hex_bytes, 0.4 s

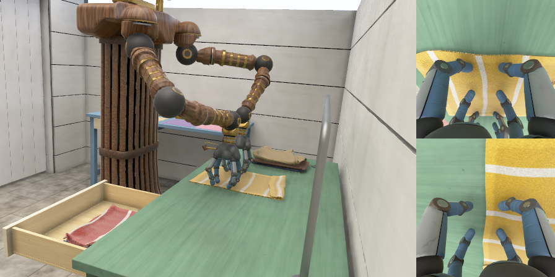R 105 513 1403, -6 98 -16, 90 12 42, 84, tips 0 -52 179, 52 0 179, 0 52 178, -52 0 179. L 179 513 1615, -6 99 -16, 90 12 42, 85, tips 0 52 179, 52 0 179, 0 -52 179, -52 0 179. Base. Camera 1343, 2 22 98, 100 -7 0

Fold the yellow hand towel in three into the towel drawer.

810811831800800800919800800800800800800800800800800800800813814830800800800907800800800800800800800800800800800800800800800
